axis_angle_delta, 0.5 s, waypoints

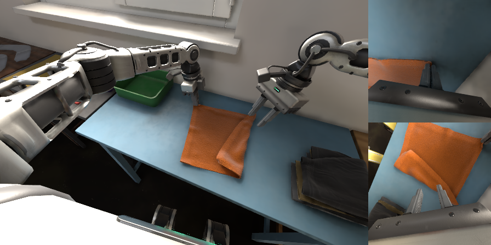R 444 -133 901, -12 22 -97, 84 55 2, 36. L 562 79 811, -3 -20 -98, 99 -15 0, 2. Base. Head 14 52. Camera 113 19 1234, 60 15 -78, 25 -97 0

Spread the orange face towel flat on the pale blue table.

right position: -4.2 2.6 -0.2; rotation: -0.19 -0.24 0.95 19.3
left position: 0.2 0.0 -0.3; rotation: 0.55 -0.41 -0.73 0.1; gripper: 0.3
base: 0.0 0.0 0.0
